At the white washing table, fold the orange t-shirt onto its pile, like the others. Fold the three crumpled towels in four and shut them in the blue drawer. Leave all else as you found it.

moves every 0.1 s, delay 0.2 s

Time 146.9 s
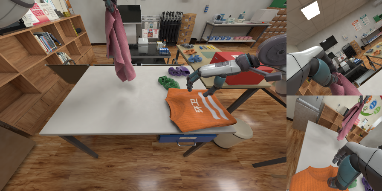C546 R566580337492600505414491550053t521522653i529594654m506595655e661574247 L466504388509582556486557419001t518455653i529434656m506433654e360523295 E500546

hold
hold
hold
hold
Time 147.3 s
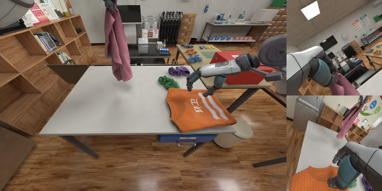C546 R566580337492600505414491550053t521522653i529594654m506595655e661574247 L466504388509582556486557419001t518455653i529434656m506433654e359523295 E500546

hold
hold
hold
hold
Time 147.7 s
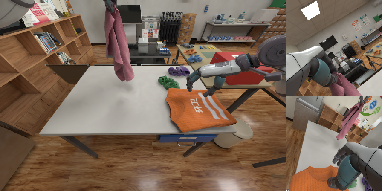C546 R566580337492600505414491550053t521522653i529594654m506595655e661574247 L466504388509582556486557419001t518455653i529434656m506433654e359523295 E500546

hold
hold
hold
hold
